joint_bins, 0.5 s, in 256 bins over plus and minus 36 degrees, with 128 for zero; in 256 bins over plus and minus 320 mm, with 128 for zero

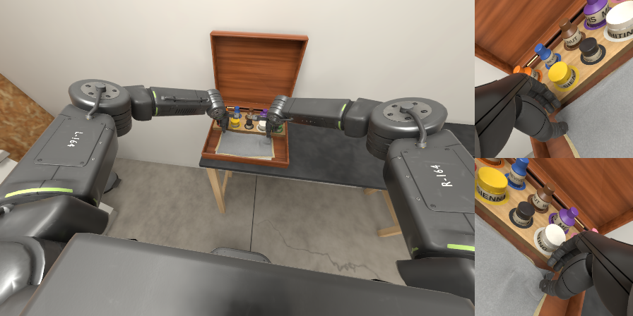R joints 90 14 -117 69 -111 50 -111, 638 -56 902, -13 0 -99, 99 -1 -13, 22, tips 13 22 104, 18 56 105, 3 57 105, -11 57 103, -23 59 92. L joints 89 27 -114 74 68 -48 62, 639 140 902, -13 0 -99, -99 0 13, 22, tips 12 -22 104, 18 -57 105, 3 -57 105, -10 -57 102, -23 -59 92. Torso joints 763. Base. Head 8 55. Camera 127 11 1422, 56 8 -82, 14 -99 0

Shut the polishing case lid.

151 139 122 166 102 134 163 70 128 128 128 128 128 128 128 128 128 128 128 128 128 128 128 145 144 130 165 97 119 159 70 128 128 128 128 128 128 128 128 128 128 128 128 128 128 128 130 128 128 128 128 128
